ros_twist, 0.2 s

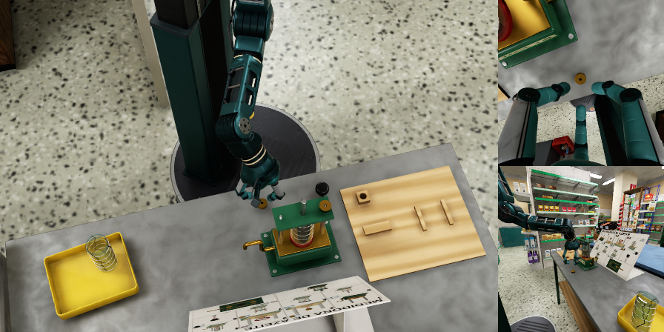R 234 -340 86, -1 0 -100, -98 20 1, 41, tips 0 -29 152, 25 14 152, -25 15 152. Base. Camera 599 -1050 1668, -23 42 -88, 90 42 -4

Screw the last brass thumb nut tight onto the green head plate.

twist: {linear: {x: 0.003, y: 0.000, z: -0.113}, angular: {x: 0.00, y: 0.00, z: 0.00}}
gripper: {position: 0.041}
thumb: {thumb_x: 0.000, thumb_y: 0.000, thumb_z: 0.000}
index: {index_x: 0.000, index_y: 0.000, index_z: 0.000}
middle: {middle_x: 0.000, middle_y: 0.000, middle_z: 0.000}
cmd_vel: {linear: {x: 0.000, y: 0.000}, angular: {z: 0.00}}
